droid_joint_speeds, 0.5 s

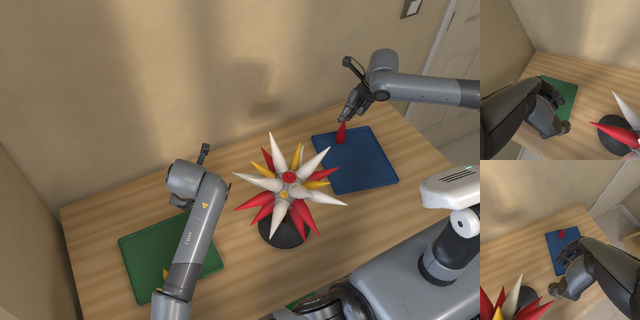R joints 89 85 -77 115 96 -79 117, 576 -222 357, -4 56 -83, 45 -73 -52, 44, tips 17 16 124, 26 77 125, 6 77 125, -13 40 66. L joints 28 83 -10 126 84 -89 96, 515 277 349, -10 -51 -85, -69 -58 43, 35, tips 16 -21 124, 26 -72 125, 6 -72 125, -13 -41 65. Torso joints 736. Base. Camera -67 445 1253, 56 -27 -78, -47 -88 -3

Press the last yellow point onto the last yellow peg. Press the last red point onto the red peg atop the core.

[-0.14, -0.29, -0.22, -0.66, -0.57, 0.24, -0.94, 0.53, 0.000, 0.000, 0.000, 0.000, 0.000, 0.000, 0.000, 0.000, 0.000, 0.000, 0.000, 0.000, -1.08, 0.07, 0.60, -0.13, -0.41, 0.67, -1.42, 0.64, 0.000, 0.000, 0.000, 0.000, 0.000, 0.000, 0.000, 0.000, -0.002, 0.000, 0.002, 0.003, 0.000, 0.000, 0.000, 0.002]
